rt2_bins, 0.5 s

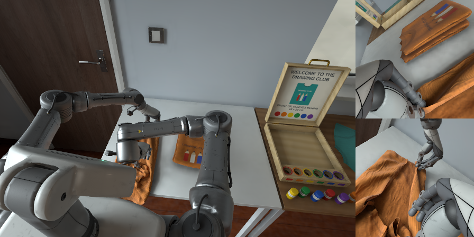R 463 38 77, -3 1 -100, 99 -12 -3, 35, tips 14 25 134, 25 76 135, 6 76 135, -11 77 131. L 726 44 34, 0 3 -100, -13 99 3, 0, tips 17 -41 135, 26 -54 136, 9 -54 137, -12 -52 132. Base. Camera -32 -180 863, 71 8 -70, 14 -99 4

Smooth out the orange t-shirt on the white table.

0 116 119 118 129 124 127 170 128 128 128 128 128 128 128 128 128 128 128 128 128 128 128 128 128 128 255 128 128 128 128 128 128 128 128 128 128 128 128 128 128 128
